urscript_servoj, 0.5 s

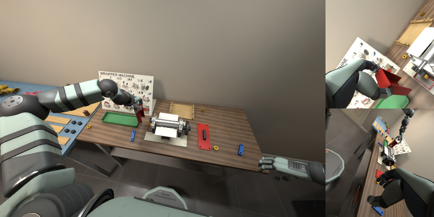R joints 119 106 80 118 84 -30 -135, 297 -388 189, 0 0 -100, 43 90 0, 41, tips 13 12 104, 18 66 105, 3 66 105, -11 67 102. L joints 111 54 71 111 61 18 -40, 533 237 191, 0 0 -100, -100 6 0, 48, tips 13 -10 104, 20 -71 105, 6 -71 105, -8 -36 47. Torso joints 815. Base. Camera 130 14 686, 65 12 -75, 18 -98 0
servoj([2.0765, 1.8566, 1.3994, 2.0607, 1.4734, -0.5226, -2.3638]) # right
rq_move(125) # right
set_thumb([0.013, 0.012, 0.104]) # right
set_index([0.018, 0.066, 0.105]) # right
set_middle([0.003, 0.066, 0.105]) # right
set_ring([-0.011, 0.067, 0.102]) # right
servoj([1.9395, 0.9426, 1.2453, 1.9329, 1.0691, 0.3162, -0.6944]) # left
rq_move(102) # left
set_thumb([0.013, -0.010, 0.104]) # left
set_index([0.020, -0.071, 0.105]) # left
set_middle([0.006, -0.071, 0.105]) # left
set_ring([-0.008, -0.036, 0.047]) # left
set_torso([0.815])
set_base([0.000, 0.000, 0.0000])

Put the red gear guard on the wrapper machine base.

servoj([2.0756, 1.8556, 1.3983, 2.0578, 1.4730, -0.5228, -2.3659]) # right
rq_move(126) # right
servoj([1.9091, 0.8659, 1.2297, 1.9728, 1.0853, 0.3904, -0.5551]) # left
rq_move(149) # left
set_thumb([0.015, -0.036, 0.099]) # left
set_index([0.019, -0.056, 0.103]) # left
set_middle([0.005, -0.057, 0.102]) # left
set_base([0.000, 0.000, 0.0001])
